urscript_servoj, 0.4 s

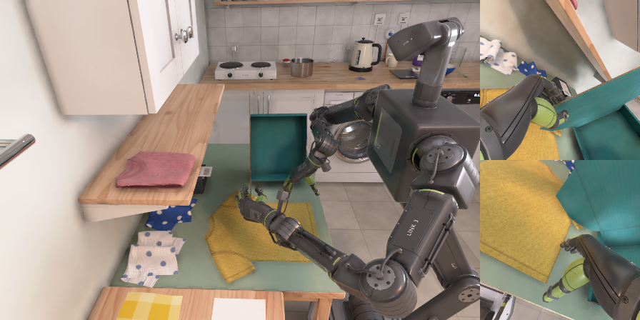R joints 43 49 -77 141 24 -95 84, 309 -145 870, -15 0 -99, 99 -2 -15, 96, tips 15 -12 123, 21 106 124, 4 106 125, -13 107 122, -28 104 102. L joints 53 47 -81 103 90 8 59, 500 11 1001, -1 -100 -9, -100 1 2, 21, tips 15 -30 124, 21 -65 125, 4 -66 125, -12 -66 122, -27 -68 109. Torso joints 457. Base. Camera 489 863 1625, 5 -86 -51, -100 -4 -3
servoj([0.7517, 0.8624, -1.3510, 2.4536, 0.4189, -1.6509, 1.4627]) # right
rq_move(0) # right
set_thumb([0.015, -0.012, 0.123]) # right
set_index([0.021, 0.106, 0.124]) # right
set_middle([0.004, 0.106, 0.125]) # right
set_ring([-0.013, 0.107, 0.122]) # right
set_little([-0.028, 0.104, 0.102]) # right
servoj([0.9218, 0.8158, -1.4144, 1.7978, 1.5739, 0.1480, 1.0294]) # left
rq_move(200) # left
set_thumb([0.015, -0.030, 0.124]) # left
set_index([0.021, -0.065, 0.125]) # left
set_middle([0.004, -0.066, 0.125]) # left
set_ring([-0.012, -0.066, 0.122]) # left
set_little([-0.027, -0.068, 0.109]) # left
set_torso([0.457])
set_base([0.000, 0.000, 0.0000])

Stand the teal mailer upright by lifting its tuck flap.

servoj([0.7526, 0.8619, -1.3503, 2.4554, 0.4203, -1.6531, 1.4632]) # right
set_ring([-0.012, 0.107, 0.122]) # right
servoj([0.9207, 0.7836, -1.4178, 1.7926, 1.7450, 0.1547, 0.8484]) # left
rq_move(209) # left
set_thumb([0.015, -0.029, 0.124]) # left
set_index([0.021, -0.064, 0.126]) # left
set_middle([0.004, -0.065, 0.126]) # left
set_ring([-0.012, -0.065, 0.122]) # left
set_base([0.000, 0.000, 0.0002])
